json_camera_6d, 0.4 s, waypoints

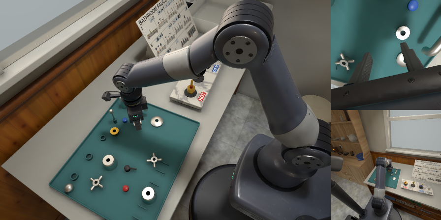R -107 40 773, 1 60 80, -24 -78 58, 55. Base. Camera 749, -2 -59 -81
{"arm": {"position": [-0.107, 0.040, 0.773], "rotation": [-0.971, 0.197, -0.133, -0.238, -0.778, 0.582], "gripper": 0.055}, "base": [0.000, 0.000, 0.000]}

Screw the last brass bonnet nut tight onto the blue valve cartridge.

{"arm": {"position": [-0.179, 0.054, 0.785], "rotation": [-0.648, 0.618, -0.445, -0.762, -0.515, 0.393], "gripper": 0.055}, "base": [0.000, 0.000, 0.000]}
